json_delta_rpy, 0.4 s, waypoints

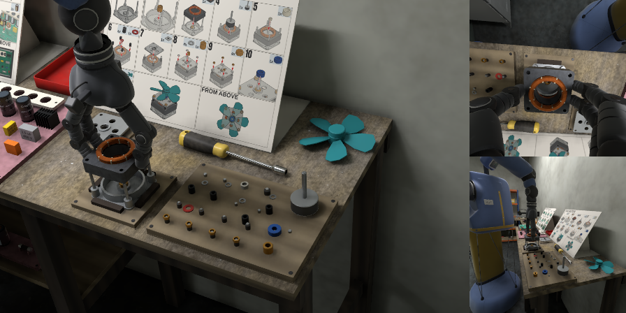R 611 6 85, -1 0 -100, -85 53 0, 82, tips 0 -52 176, 15 52 178, -15 52 178. Camera 787 -917 766, 2 79 -62, 99 -9 -7

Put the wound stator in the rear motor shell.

{"arm": {"position": {"x": -0.1, "y": 0.2, "z": -7.4}, "grip": 0.44, "thumb": {"thumb_x": 0.0, "thumb_y": 30.0, "thumb_z": -5.1}, "index": {"index_x": 0.0, "index_y": -24.4, "index_z": -3.2}, "middle": {"middle_x": 0.0, "middle_y": -24.5, "middle_z": -3.2}}}
